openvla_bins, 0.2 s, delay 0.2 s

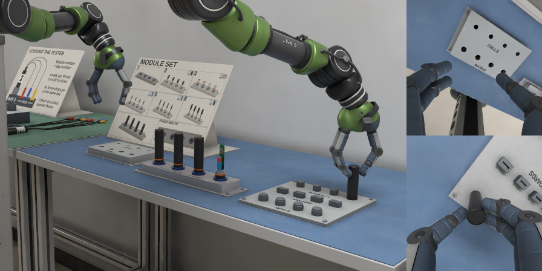R 336 74 1256, -1 98 19, -100 0 -6, 18, tips 0 -17 146, 12 18 146, -12 18 146. L -271 -106 1641, -2 98 21, 96 8 -28, 60, tips 0 39 146, 12 -38 147, -12 -38 147. Base. Camera 388, 2 -98 -20

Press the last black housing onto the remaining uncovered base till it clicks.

128 128 128 128 128 128 2 128 134 124 128 125 126 128 126 126 128 128 128 128 128 128 122 128 128 128 128 128 128 128 128 128 128 128 128
